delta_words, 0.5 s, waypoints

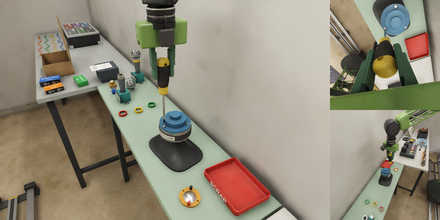R -11 237 499, 0 100 0, 95 0 31, 33. Base. Camera 530, -1 57 82, 100 2 0

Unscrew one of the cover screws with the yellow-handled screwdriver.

R down 11 away 1 cw 1 close 33 B500500500
